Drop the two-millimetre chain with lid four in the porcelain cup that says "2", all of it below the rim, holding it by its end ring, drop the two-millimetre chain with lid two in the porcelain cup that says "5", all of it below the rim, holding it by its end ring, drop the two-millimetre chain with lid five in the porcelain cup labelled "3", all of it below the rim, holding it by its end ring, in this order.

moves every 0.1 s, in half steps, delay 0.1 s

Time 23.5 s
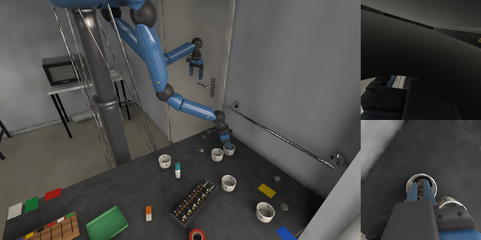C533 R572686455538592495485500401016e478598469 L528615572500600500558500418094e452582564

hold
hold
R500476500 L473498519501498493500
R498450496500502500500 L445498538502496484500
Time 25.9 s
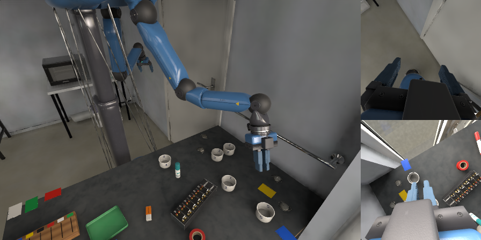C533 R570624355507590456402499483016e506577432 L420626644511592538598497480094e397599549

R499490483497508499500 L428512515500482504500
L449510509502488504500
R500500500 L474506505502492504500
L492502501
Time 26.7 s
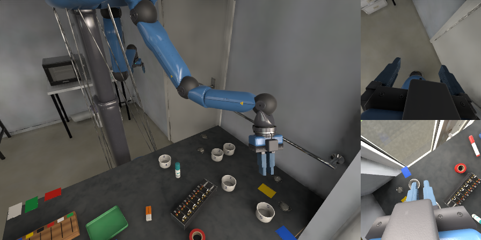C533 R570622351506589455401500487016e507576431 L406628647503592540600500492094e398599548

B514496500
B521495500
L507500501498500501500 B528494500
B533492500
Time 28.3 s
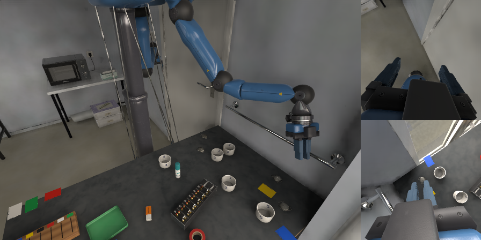C533 R610622368506589455401500487016e546576447 L445628663503592539600500492094e437599564

hold
hold
hold
hold
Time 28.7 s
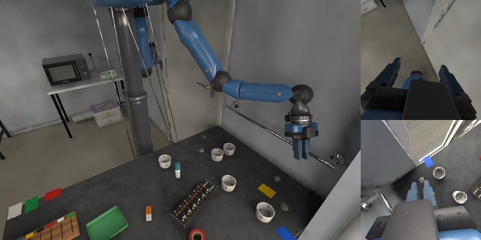C533 R609622368506589455401500487016e546576447 L444628663503592539600500492094e437599564

hold
hold
hold
R500504500 L500504500
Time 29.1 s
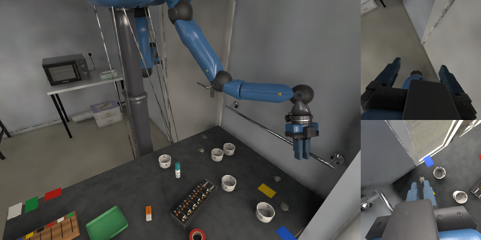C533 R609622368506589455401500487016e546576447 L444628663503592539600500492094e437599564

R500514500e500514500 L500512500e500514500
R501524502e500526500 L500524500e500526500
R500532500e500536500 L500534500e500536500
R500540500e500538500 L500540500e500540500
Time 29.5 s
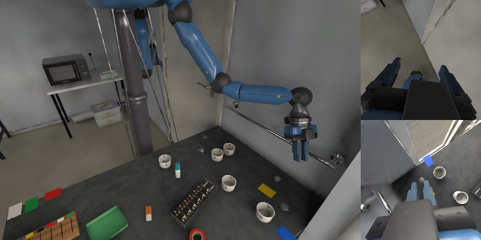C533 R609626368506589455401500487016e546581447 L444632663503592539600500492094e437603564

R500550500e500542500 L500550500e499540498
R500548500e500540500 L500548500e499540498
R500542500e500540500 L500542500e500540500
R500538500e500540500 L500538500e500540500
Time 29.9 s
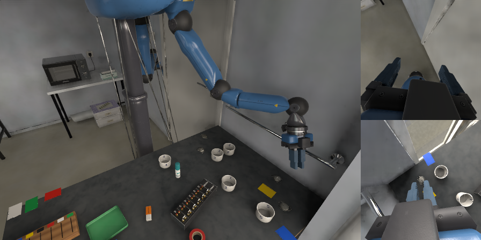C533 R609637368506589455401500487016e546590447 L444642663503592539600500492094e437612564

R500540500e500540500 L500540500e500540500
R500540500e500540500 L500540500e500540500
R500538500e500540500 L500538500e500540500
R500538500e500540500 L500538500e500540500
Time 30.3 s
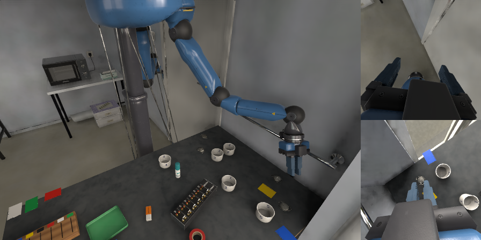C533 R609646368506589455401500487016e546599447 L444651663503592539600500492094e437621563

R500538500e500540500 L500538500e501540502
R500540500e500540500 L500540500e500540500
R500540500e500540500 L498540501e500540500
R500538500e500540500 L498538501e501540502
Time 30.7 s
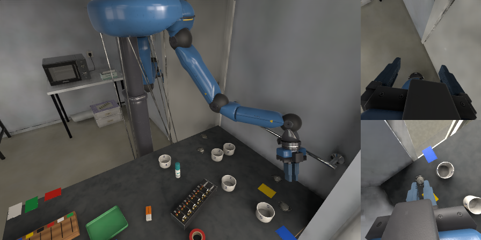C533 R609654368506589455401500487016e546608447 L444660663503592539600500492094e437630563

R500538500e500540500 L500540500e500540500
R500538500e500540500 L500540500e500540500
R498540501e500540500 L500538500e500540500
R500538500e500540500 L500536500e501540502
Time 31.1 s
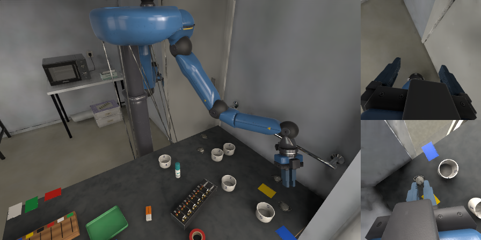C533 R609663368506589455401500487016e546616447 L444669663503592539600500492094e437639564

R500538500e500540500 L500538500e500540500
R500538500e500540500 L500538500e500540500
R500532500e500540500 L500534500e501540502
R500522500e500536500 L500524500e500536504
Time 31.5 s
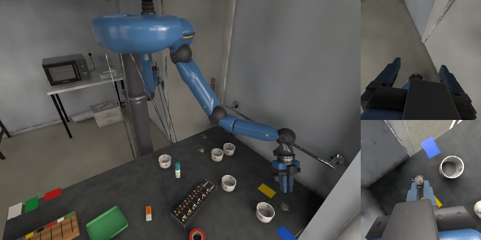C533 R609672368506589455401500487016e546625447 L444678663503592539600500492094e437648564

R500512500e500520500 L500512500e500520504
hold
hold
hold
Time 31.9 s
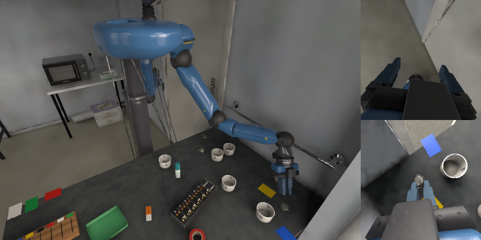C533 R609674368506589455401500487016e546628447 L444680663503592539600500492094e437651564

hold
hold
R508520499500516500500
R518538496500532500500
R521540497498534501500
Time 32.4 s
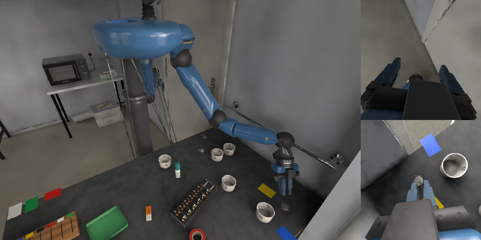C533 R610677368502589454400500496016e550624445 L444680663503592539600500492094e437651564

R517532499498526501500
R509516500497514499500
R503502501499504498500
L498500501
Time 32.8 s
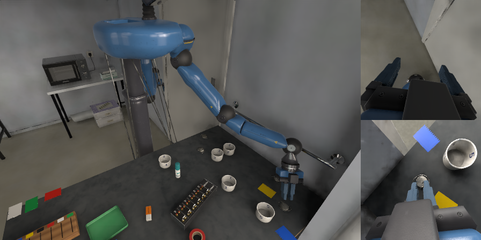C533 R614683367494588453401500512016e555619444 L445680663503592539600500492094e437651564

hold
R500502500
R501512497
R501522497
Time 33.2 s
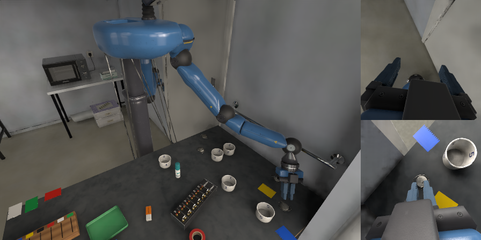C533 R614683367495588454401500512016e555618443 L444680663503592539600500492094e437651564

R501530497
R500536500
R500530500500502500500
R500524500
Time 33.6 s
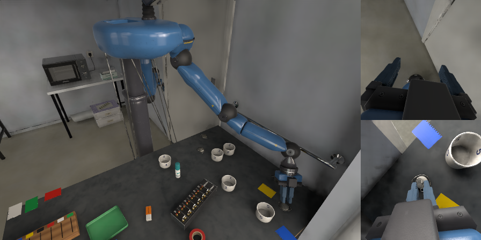C533 R614690367494588454401500512016e557614441 L444680663503592539600500492094e437651564

R502516499
R501510502
R499506503
hold
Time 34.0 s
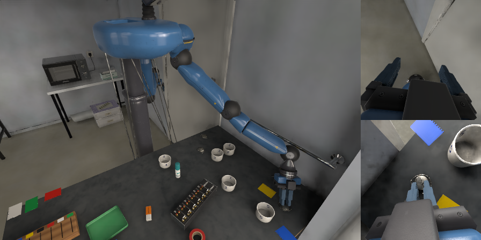C533 R614692367494588453401500513016e559611440 L444680663503592539600500492094e437651564

hold
hold
R498504501500500500496
hold
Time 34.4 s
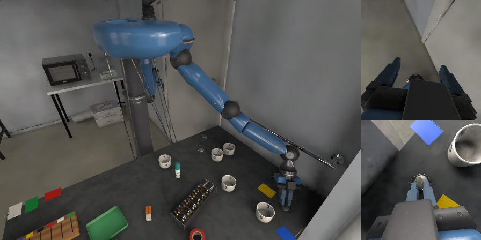C533 R614693367494588453401500512016e559611440 L444680663503592539600500492094e437651564

hold
R500504500502500499497
hold
hold
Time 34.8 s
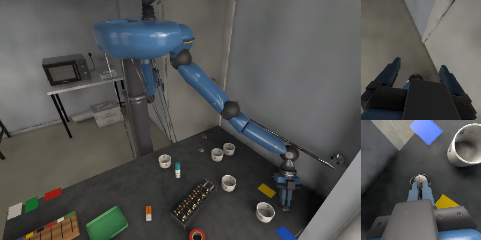C533 R614693367494588454401500513011e559611440 L444680663503592539600500492094e437651564

hold
R500504500500500500497
hold
hold
R500486496500496500500
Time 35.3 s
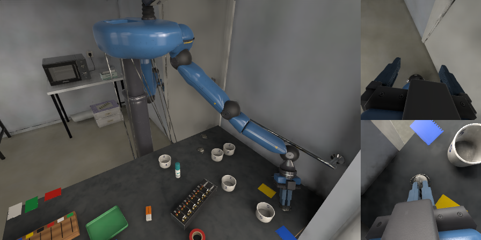C533 R614693367494588454401500513010e559611440 L444680663503592539600500492094e437651564

R500462491500490500500
R499434483500482500497
R497434484498482501500
R496464491
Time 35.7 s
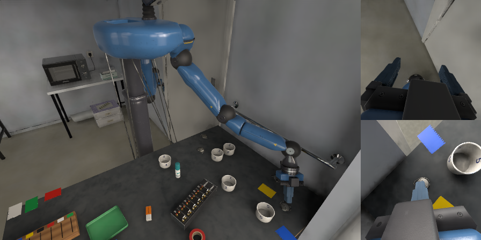C533 R614681364499588453400500502000e553619443 L444680663503592539600500492094e437651564

hold
hold
hold
hold
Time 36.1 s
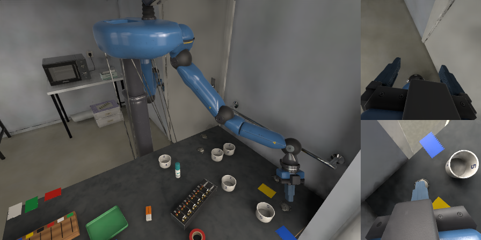C533 R614681364499588453400500501000e553619443 L444680663503592539600500492094e437651564

hold
hold
hold
hold
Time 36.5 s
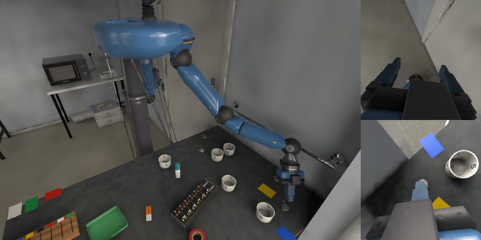C533 R614680364499588452400500501000e553619443 L444680663503592539600500492094e437651564

hold
hold
hold
hold
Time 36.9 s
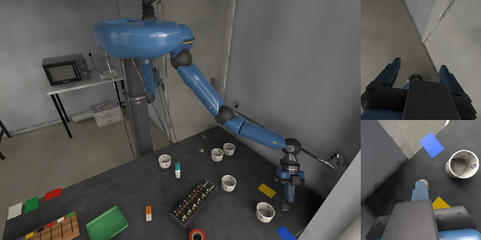C533 R614680364499588452400500501000e553619443 L444680663503592539600500492094e437651564

hold
hold
hold
hold
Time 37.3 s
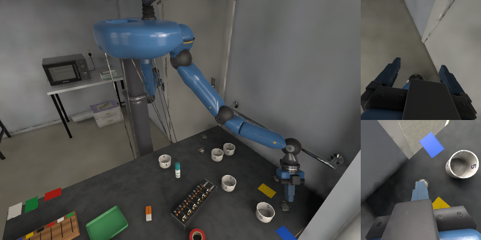C533 R614680364499588452400500501000e553619443 L444680663503592539600500492094e437651564

hold
hold
hold
R500498500 L500502500
Re498508501 L500506500e500506500
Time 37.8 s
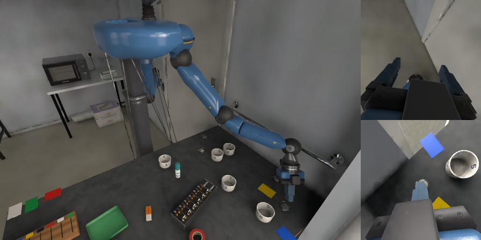C533 R614680364499588452400500501000e553619443 L444680663503592539600500492094e437651564

Re498516501 L500512500e500514500
Re498522501 L500516500e500518500
Re498524501 L500520500e500522500
R500498500e498528501 L500524500e500526500
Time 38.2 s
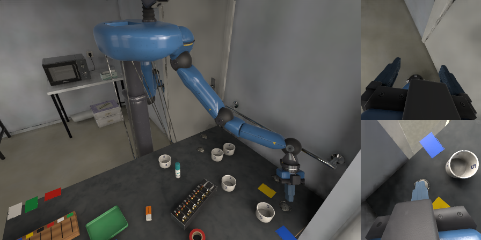C533 R614680364499588452400500501000e553623443 L444684663503592539600500492094e437654564

Re498532501 L500530500e500530500
Re500534500 L500532500e500534500
Re500536500 L500536500e500538500
Re502538499 L500538500e500540500
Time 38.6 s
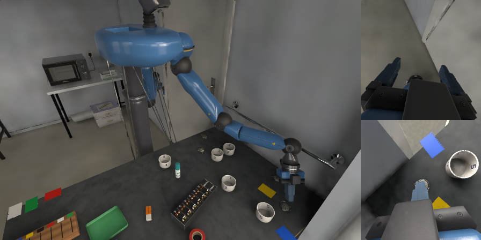C533 R614680364499588453400500501000e553629443 L444690663503592539600500492094e437660564

Re501538497 L498540501e500542500
R500498500e503538497 L498542501e500542500
Re503536497 L500542500e500542500
Re505534496 L500542500e500542500
